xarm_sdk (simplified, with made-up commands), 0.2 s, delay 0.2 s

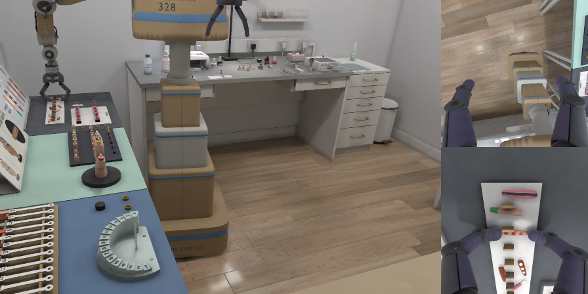R -89 -594 768, 0 0 -100, -12 99 0, 38, tips 0 -27 130, 0 28 130. L 386 136 1187, 0 0 -100, 0 -100 0, 126, tips 0 75 146, 0 -74 147. Base. Camera 1802 -174 1412, -88 19 -43, 19 98 5
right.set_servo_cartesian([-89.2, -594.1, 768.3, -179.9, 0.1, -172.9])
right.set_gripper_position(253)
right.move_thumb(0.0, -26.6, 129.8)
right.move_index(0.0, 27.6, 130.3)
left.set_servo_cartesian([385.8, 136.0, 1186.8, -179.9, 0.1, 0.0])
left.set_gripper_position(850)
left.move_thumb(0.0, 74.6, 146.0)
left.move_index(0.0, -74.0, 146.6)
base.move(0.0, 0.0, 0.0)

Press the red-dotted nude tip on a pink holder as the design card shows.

right.set_servo_cartesian([-35.3, -564.4, 798.6, -179.4, -0.3, -172.4])
right.set_gripper_position(153)
right.move_thumb(0.0, -21.2, 128.0)
right.move_index(0.0, 19.9, 127.3)
left.set_servo_cartesian([385.9, 136.3, 1186.8, -180.0, 0.1, 0.0])
base.move(0.0, 0.1, 0.0)
